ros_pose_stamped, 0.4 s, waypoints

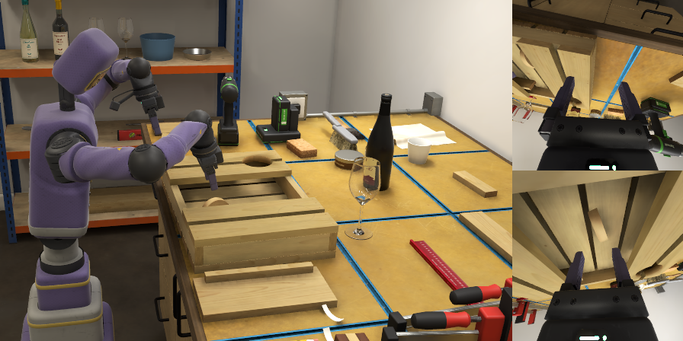R 401 -125 117, 22 16 -96, -10 98 15, 42. L 287 150 172, 24 -14 -96, 0 99 -14, 68. Camera 113 -1642 803, 24 89 -39, 97 -24 4
right_pose: {position: {x: 0.4008, y: -0.1253, z: 0.1167}, orientation: {x: -0.039, y: 0.989, z: 0.078, w: 0.115}}
right_gripper: {position: 0.0421}
left_pose: {position: {x: 0.2874, y: 0.1495, z: 0.1723}, orientation: {x: -0.007, y: 0.990, z: -0.070, w: 0.121}}
left_gripper: {position: 0.0677}

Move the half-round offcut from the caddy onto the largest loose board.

right_pose: {position: {x: 0.4059, y: -0.1083, z: 0.0736}, orientation: {x: -0.157, y: 0.973, z: 0.028, w: 0.170}}
